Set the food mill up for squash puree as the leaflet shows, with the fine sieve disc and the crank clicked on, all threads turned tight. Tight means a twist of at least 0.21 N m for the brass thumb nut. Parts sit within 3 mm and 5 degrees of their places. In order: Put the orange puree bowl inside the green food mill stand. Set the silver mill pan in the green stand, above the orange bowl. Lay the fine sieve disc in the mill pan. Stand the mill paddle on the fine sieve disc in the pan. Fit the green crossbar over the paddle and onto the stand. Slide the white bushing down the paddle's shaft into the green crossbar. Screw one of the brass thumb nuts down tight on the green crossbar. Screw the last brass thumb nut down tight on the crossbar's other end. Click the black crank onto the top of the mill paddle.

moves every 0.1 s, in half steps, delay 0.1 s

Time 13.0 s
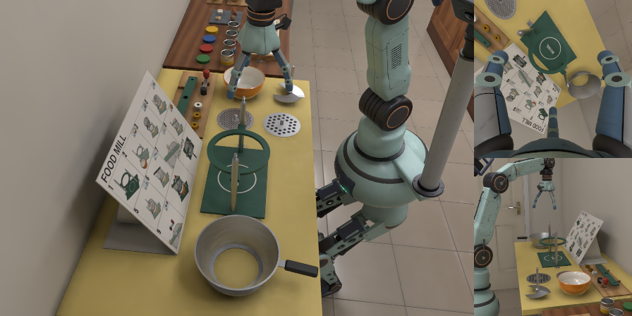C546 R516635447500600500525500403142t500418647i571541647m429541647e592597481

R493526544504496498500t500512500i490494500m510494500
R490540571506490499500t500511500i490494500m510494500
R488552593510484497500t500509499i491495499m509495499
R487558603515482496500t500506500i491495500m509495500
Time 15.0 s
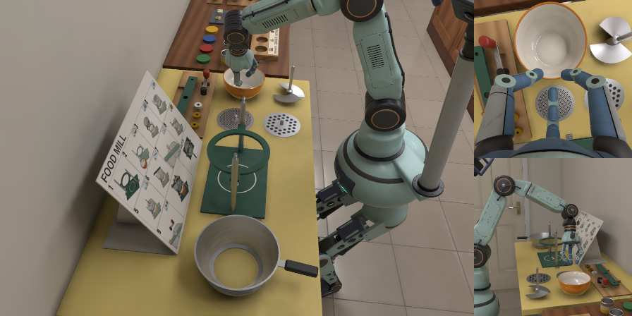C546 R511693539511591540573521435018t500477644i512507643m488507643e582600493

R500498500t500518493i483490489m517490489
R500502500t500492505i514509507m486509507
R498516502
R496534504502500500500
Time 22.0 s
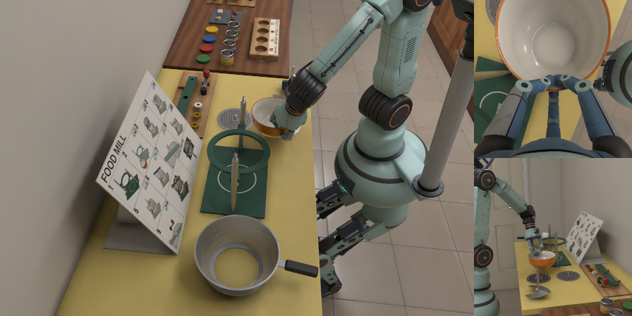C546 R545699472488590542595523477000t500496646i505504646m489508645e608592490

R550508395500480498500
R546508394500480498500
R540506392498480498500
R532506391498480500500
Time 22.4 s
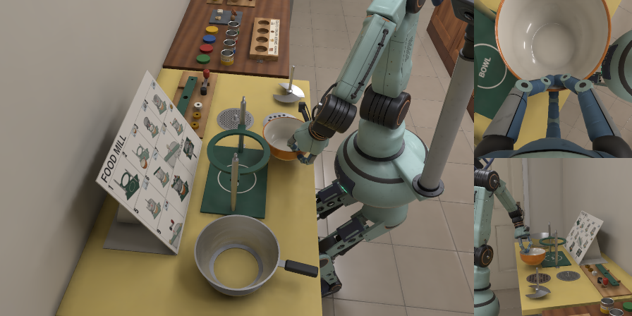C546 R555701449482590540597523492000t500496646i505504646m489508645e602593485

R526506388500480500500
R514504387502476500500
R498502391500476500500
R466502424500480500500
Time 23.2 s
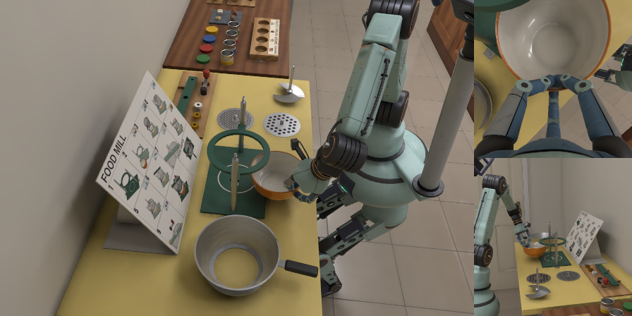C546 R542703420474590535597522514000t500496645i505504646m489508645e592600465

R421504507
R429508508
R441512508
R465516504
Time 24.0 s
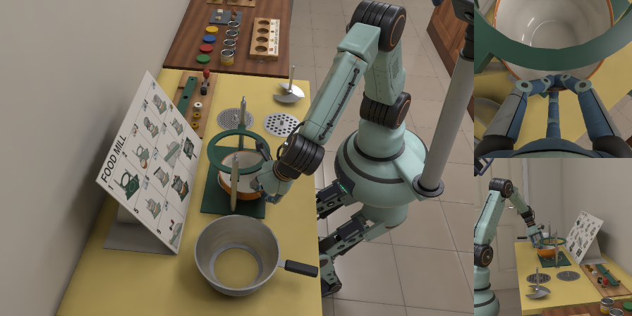C546 R525707422474590535596523514000t500496645i505504646m489508645e584605461

hold
R500502500t500516490i480487484m518488488
Rt500506497i493495496m507496497
R500500500t500499500i501500500m499500500
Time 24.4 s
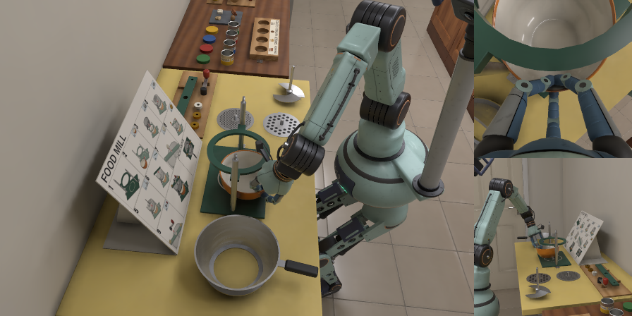C546 R525707422474590535596523514001t500496646i506505646m489508645e584605461

R500498500t500497500i502502500m498501500
Rt500495499i504503499m496502499
R500498498t500479499i514508500m484509500
R500494496t500463499i527515500m471516500
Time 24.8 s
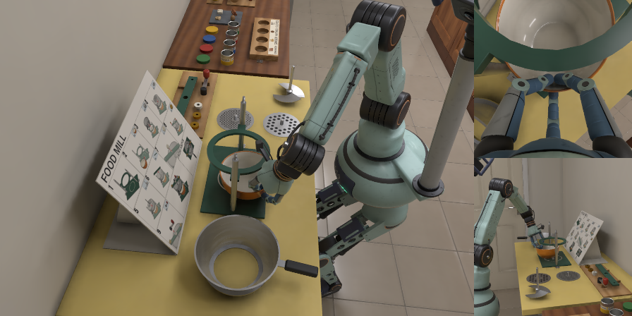C546 R525707422474590535596523514015t500487645i511508645m483511645e585605461

R507480491508496505500t500463498i523512501m479512501
R516470482517494510500t500484500m491505500
R526492467522496517500t500500501m501499500
R530522461524500519500t500506502
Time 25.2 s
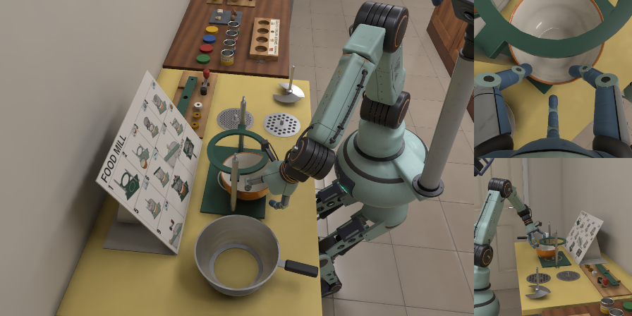C546 R528703419466584543594528519066t500457646i533519646m464521646e586606456

R516538482
R495540508506500503500i498502500
R481532530t500508498i489497498m509494498
R476514536t500518495i478489493m520488493
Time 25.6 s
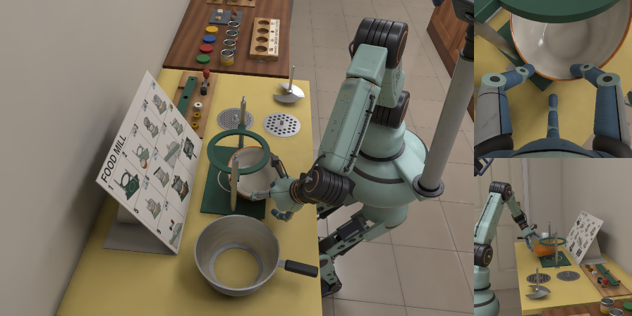C546 R528709418461578549592532522062t500458646i533518646m467519646e584610451

R478508538t500527491i470483486m529483487
R482508536t500501501i508505502m492504502
R489510527t500496503i519511507
Rt500493504i523514508
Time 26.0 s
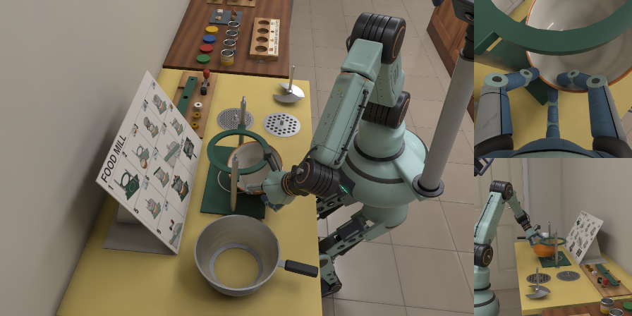C546 R524709424461578549592532522048t500462646i525514645m475514644e584608454

Rt500497502i510506502
Ri502501500m497502501
R500500502t500501500
Rt500502499
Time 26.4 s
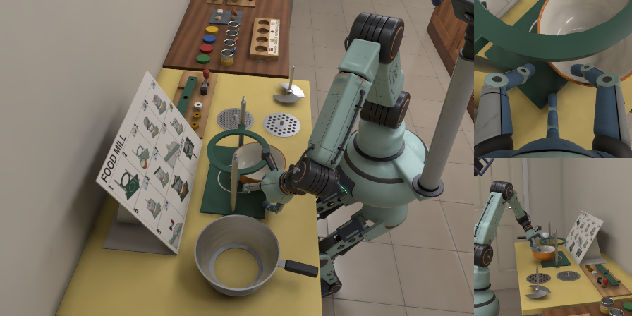C546 R524710424462579549593531521063t500459648i534520647m466519646e583609454

hold
R504492500498500500500
R516474504496496498500
R531458507496492496500
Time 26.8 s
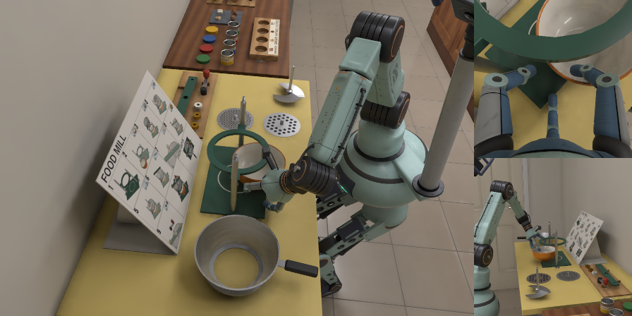C546 R526708425462580548593531522062t500461647i534520647m466519647e585607456

R543454511495486493500
R553462514493476491500
R564480521491464489500
R574496526491454487500
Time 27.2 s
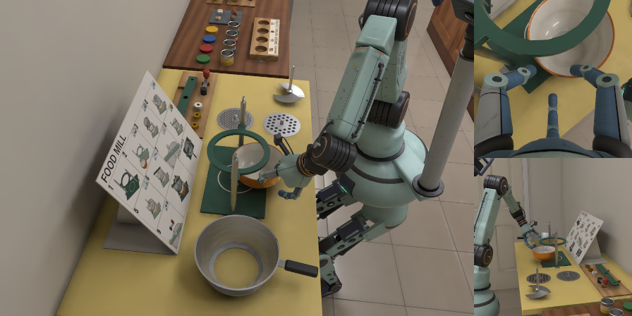C546 R537700427459584536589527537062t500461647i534520647m466519647e594598469

R571504532491450487500
R558516541491452487500
R537536550495456489500
R514542552499460494500
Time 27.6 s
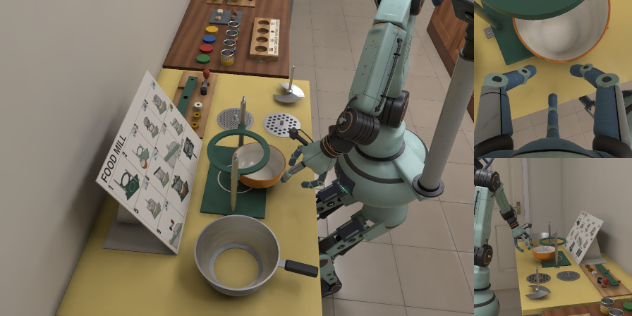C546 R549704436457589516572523566062t500461647i534520647m466519647e604593487

R493534544500470500500
R477522530501482506500
R466512512503490512500
R458506501502494514500
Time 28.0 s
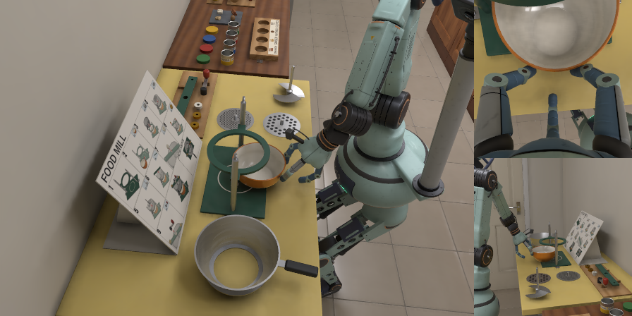C546 R545710442452587509559525577062t500461647i533520647m466519647e606593489

R456504497502498516500
R456504495502498516500
R462502494502496516500i501499500
R472502497503498512500
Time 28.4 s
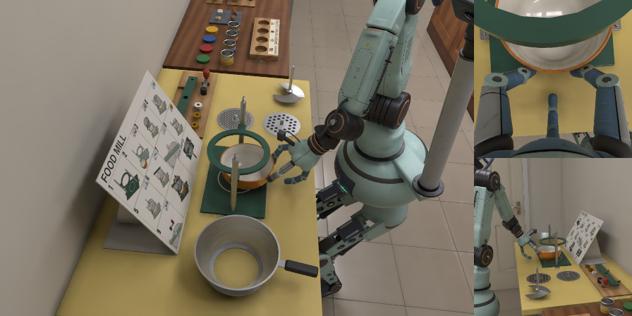C546 R536711441442581509554530579062t500461647i533520647m466519647e602594484

R486500498
R494500499500500502500
Ri501498500
hold
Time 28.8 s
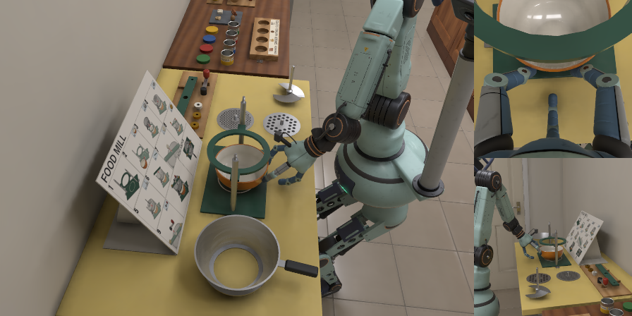C546 R534711441440579510553531579062t500461647i533520647m466519647e601594483

Ri501499500
R494498499
R488498501i501499500
R488500499
R490500499
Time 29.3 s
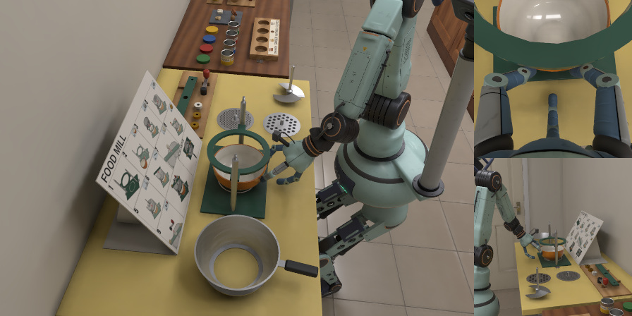C546 R532710441440579510553531579062t500461647i534520647m466519647e600594482

hold
hold
hold
R521496494t500510500i492495500m508495500
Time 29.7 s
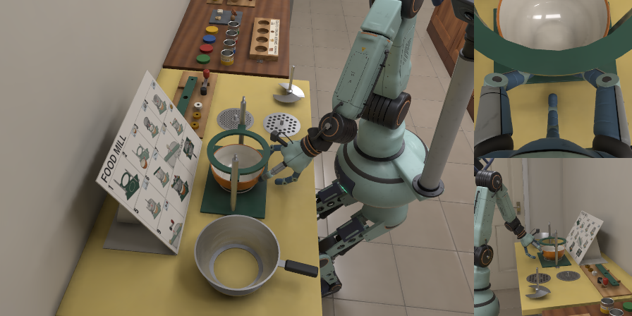C546 R531710441440579510553531579062t500461647i534519647m466519647e600594482

R542488482500502498500t500512500i490494500m511494500
R544476450499508490500t500512500i489495500m511494500
R531466415496512483500t500503499i496498499m504498499
R516464393496514481500t500511496i487493495m513493495
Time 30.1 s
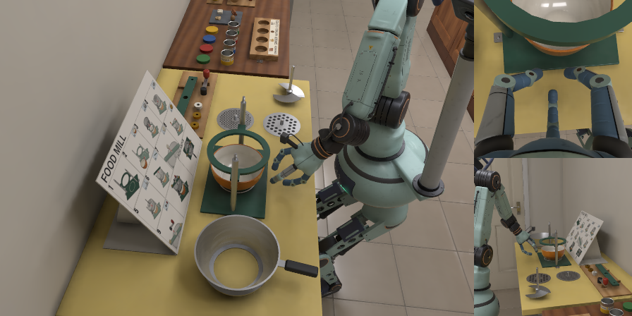C546 R540705431445583511559529576038t500474647i524514647m476513647e601594481

R502464386496514483500t500504499i495498499m505497499
R490464384498512486500t500511496i487492494m513492494
R485464382497512490500t500496502i504502502m496502502
R483468383497514494500i505503503m495503503
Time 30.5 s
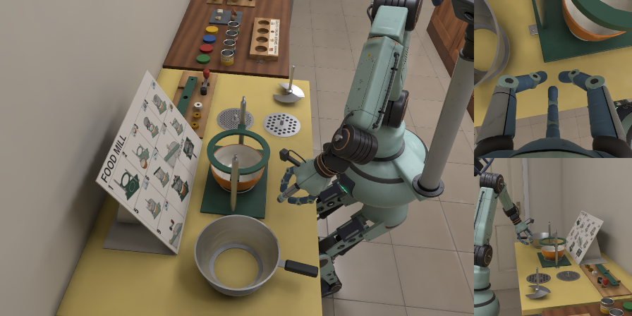C546 R539698405456588515569523569017t500482644i514508643m486508643e595599466

R481470381498514498500t500494503i507504504
R481470379500516504500
R481474381503518510500
R481478383508518519500
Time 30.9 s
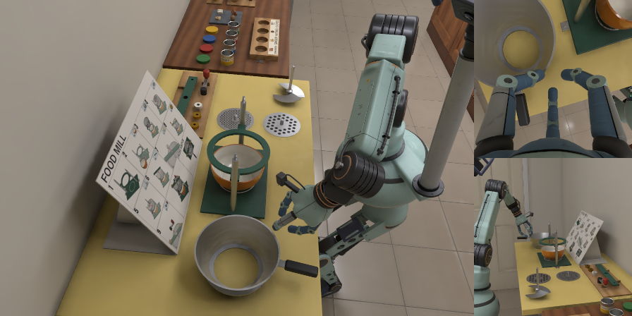C546 R535691380457588521577523560032t500476647i521512647m479512647e590610445

R480482385510520523500
R486488404508516521500
R489494432506510515500
R492496465503504510500
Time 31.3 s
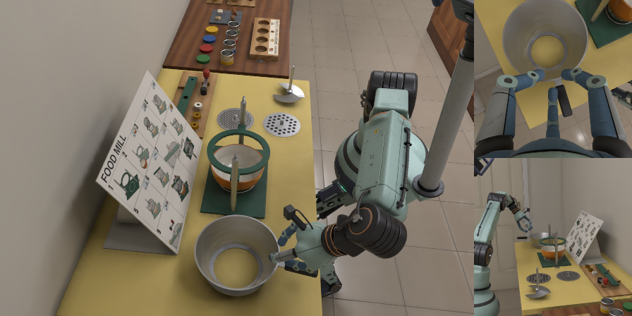C546 R532689359449580533580529552032t500476647i521512647m479512647e590632422

hold
hold
hold
hold
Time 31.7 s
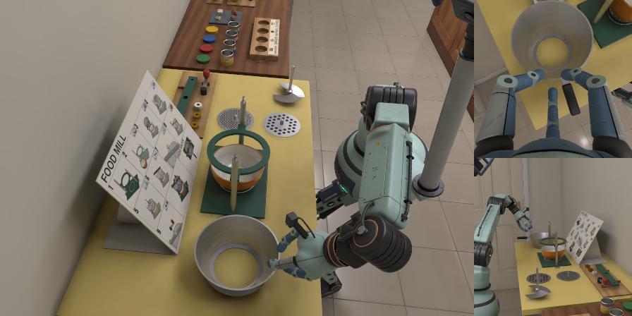C546 R531688358448579533579531552032t500476647i521512647m479512647e590633420

hold
hold
R498500500
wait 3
R494518501500502500500
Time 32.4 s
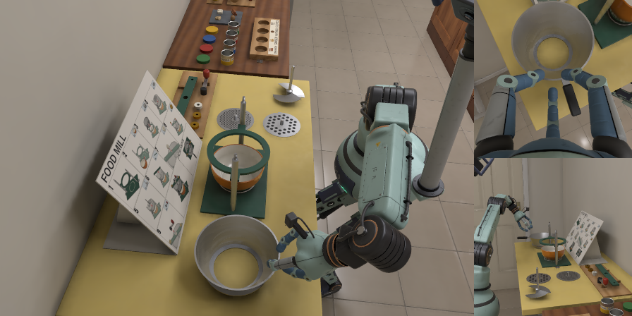C546 R531688358447578533579531552032t500476647i521512647m479512647e590633420

R486538500500506498500
R480558502500506498500
R479568504500506500500
R483560506
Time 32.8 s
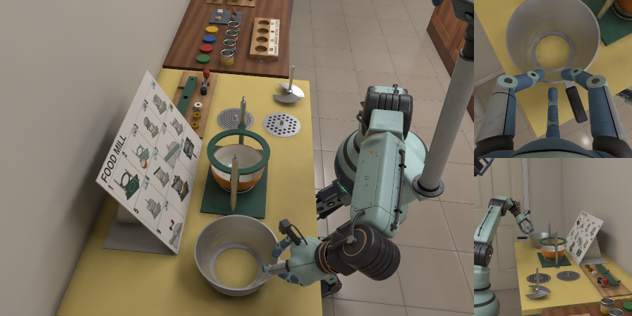C546 R528698358449579535581530550032t500476647i521512647m479512647e587639418

R487544507
R493520505
R498506502
hold
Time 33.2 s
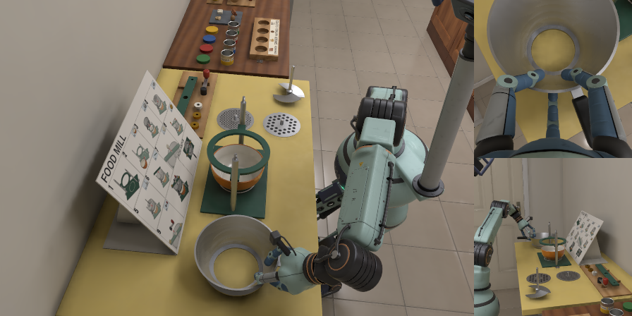C546 R525706360450579535582531549032t500476647i521512647m479512647e586640418

hold
Rt500505500i496498500m505498500
hold
Rt500505500i496498500m505497500
Rt500505500i496497500m505497500
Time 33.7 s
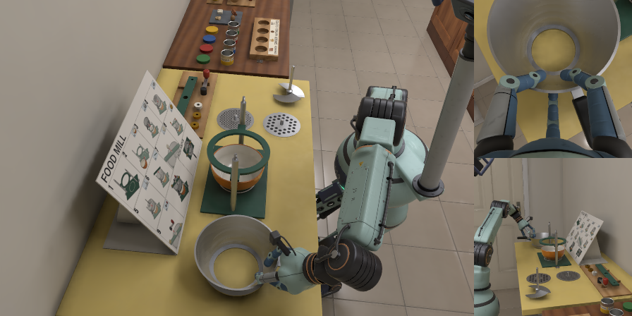C546 R525706360450579535582531549024t500480647i518510647m483510647e586640418

Rt500505500i496497500m505497500
Rt500505500i496497500m505497500
Rt500505500i495498500m505497500
Rt500505500i495498500m501499499
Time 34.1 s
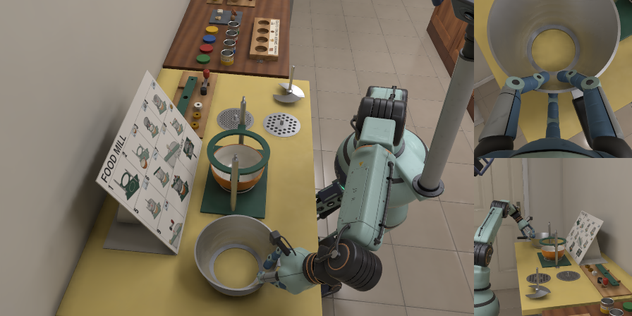C546 R525706360450579535582531549013t500486647i514507647m487508647e586640418

Rt500506500i495498500
Rt500506500i495497500
Rt500506499i495497499
Rt500505499i495497499
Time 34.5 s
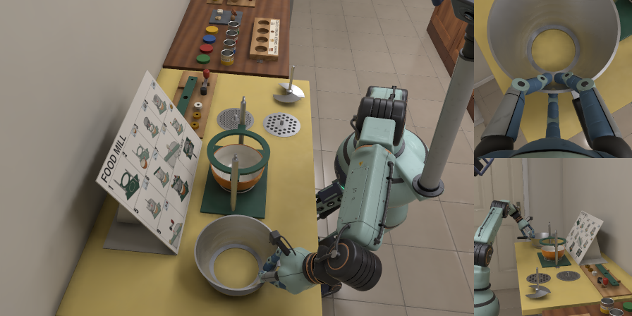C546 R525706360450579535582531548006t500492648i508505647m487508647e586640418

Rt500513493i485491490m516490491
Rt500524483i472484475m530482477
Rt500532474i465479461m539477463
Rt500526480i470481470m533480471
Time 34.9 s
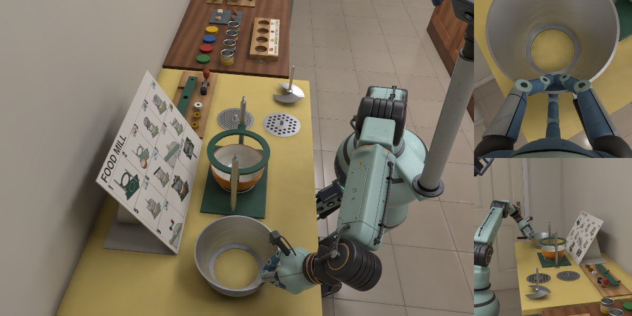C546 R525706360450579535582530548000t500496646i505504646m489507646e586640418

Rt500521486i474484477m527483478
hold
hold
Rt500521485
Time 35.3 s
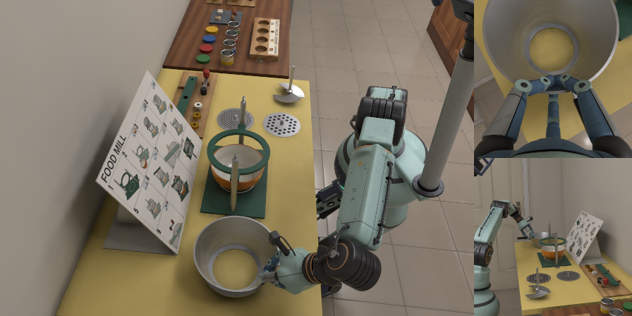C546 R525706360450579535582530548000t500496645i505504646m490507646e586640418

hold
R502496500
hold
R502496500
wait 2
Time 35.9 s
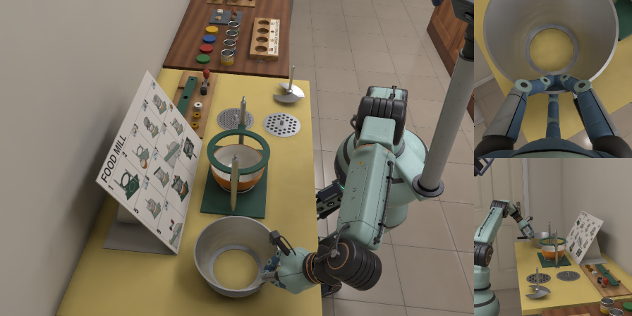C546 R525706360450579535582530548000t500496645i505504646m490507646e586639418

R502486500
R502472500
R500466500
R500466500t500522484i473483474m529482476
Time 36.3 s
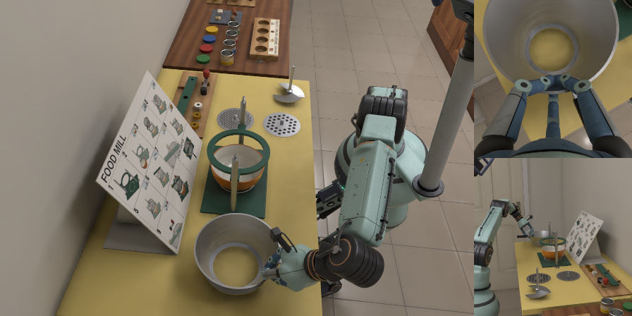C546 R526701360450579535582530548000t500496645i505504646m490507646e586638419

R502476500t500525481i470481470m532481471
R502490500t500528478i467480465m535479467
Rt500529476i466479462m536478464
hold
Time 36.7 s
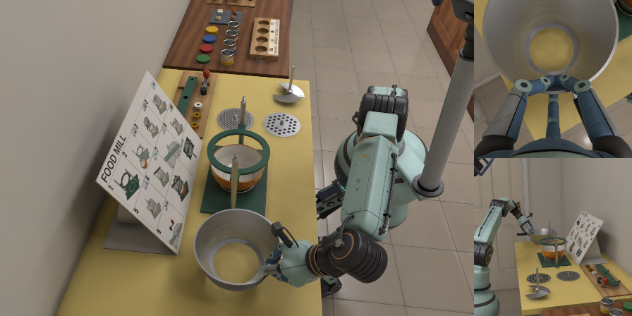C546 R526699360450579535582530548000t500496645i505504646m490507646e587638419

R500498500502500502500t500528477
Rm536478465
R500488504
R499470508
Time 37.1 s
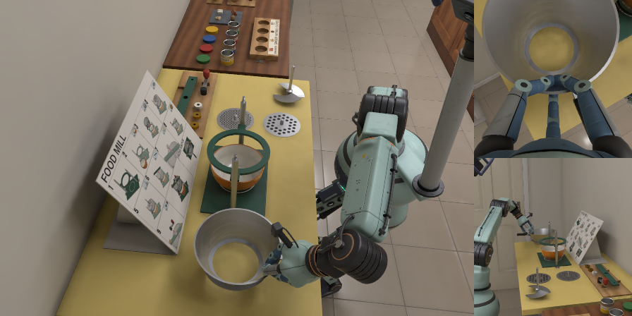C546 R525698360450579535582530549000t500496645i505504645m490507646e587637419

R496444516
R493418523
R491400529502498502500
R490396535
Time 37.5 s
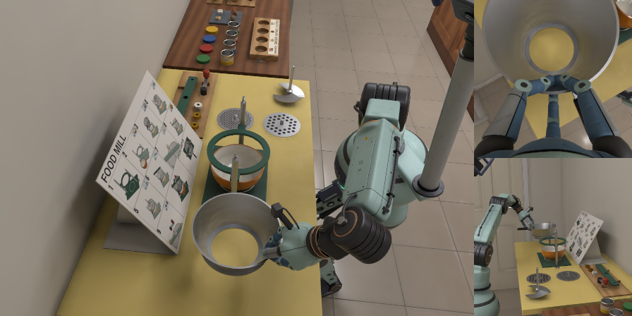C546 R524682364449579535581531549000t500496645i505504645m490507646e587631424

R491394541502498500500
R491396545502498500500
R492400553502498500500
R495408564502498500500
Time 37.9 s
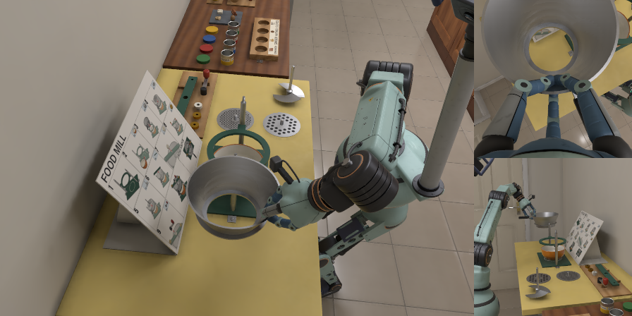C546 R522660374449579534581530551000t500496645i505504645m490507646e588621432

R498416574502496502500
R499426584
R502440593502498500500
R505456601502496500500
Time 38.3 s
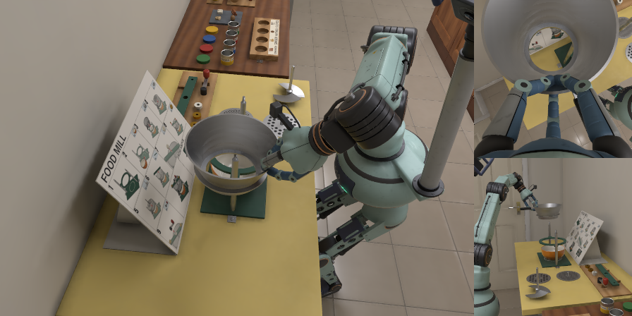C546 R522644392449579533580530553000t500496645i505504645m490507646e591607450

R510474608502496500500
R512492610502498500500
R514510608502498500500
R517528604502496500500
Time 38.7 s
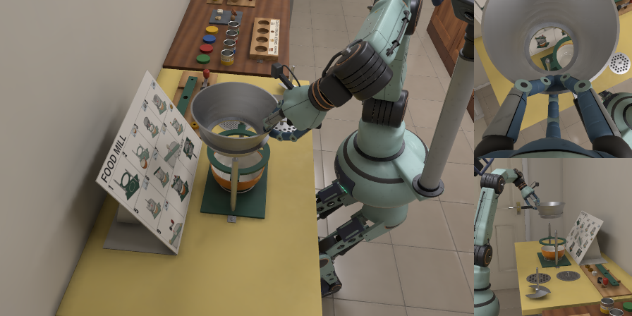C546 R524642416448579531578530555000t500496645i505504645m490507646e598596473

R518546594502496498500
R517566580502496498500
R514576558
R509572529
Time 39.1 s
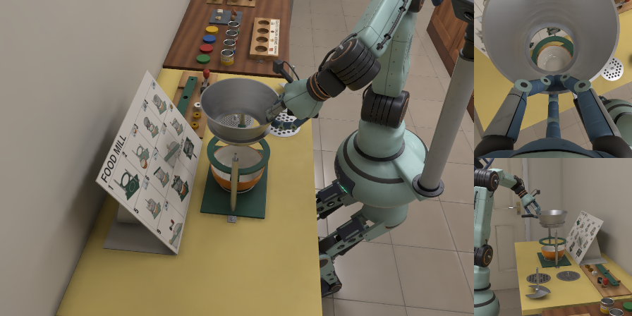C546 R528656434448580530577529557000t500496645i505504645m490507646e605593489

R503560508
R500544500
R500530500
R502518500
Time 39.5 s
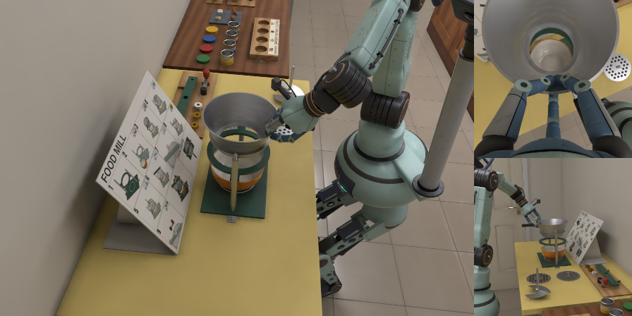C546 R528667435448580531577528557000t500496645i505504645m490507646e605593488

R502510500
hold
R500498500
hold
hold
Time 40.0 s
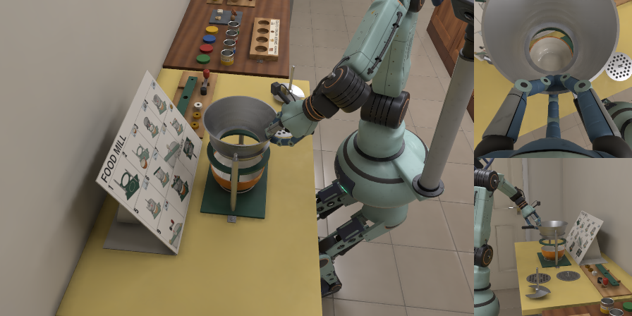C546 R528668435448580530577528557000t500496645i505504645m490507646e604593487

R500510498503500506500
R498524496505500511500
R501530494507500513500
R504528496507500511500
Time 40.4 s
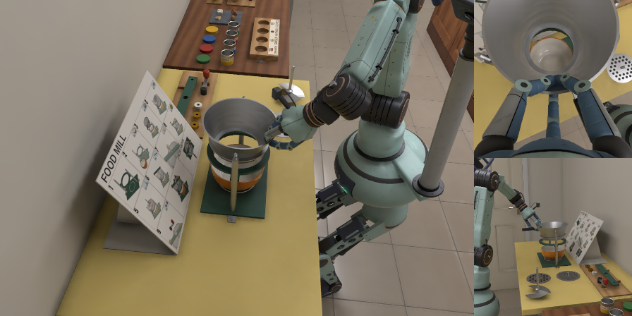C546 R528673435444576533575531558000t500496645i505504645m490507646e603593485

R506524497
R506518497502500504500
R506512497
R504512498500500500500
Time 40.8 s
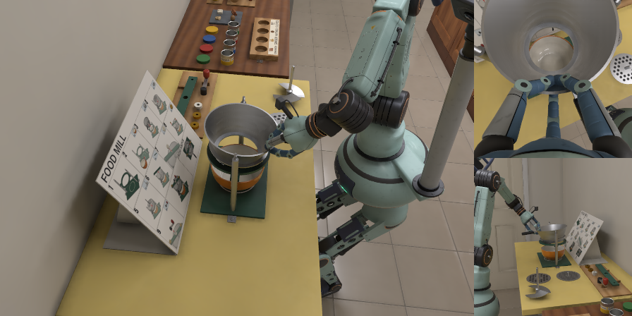C546 R529677434442574534575532559000t500496645i505504645m490507646e602594483

R500510500498500498500
R498506502496500496500
R496502504497498492500
R493500505497498492500
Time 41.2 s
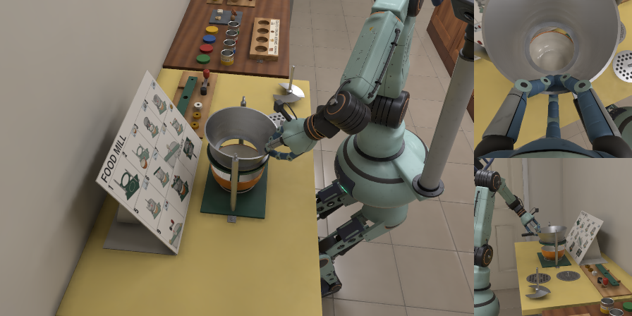C546 R528679434445577532576530558000t500497645i505504645m490507646e602594483

R494500503497500494500
R496500504496500496500
R498500502498500498500
hold
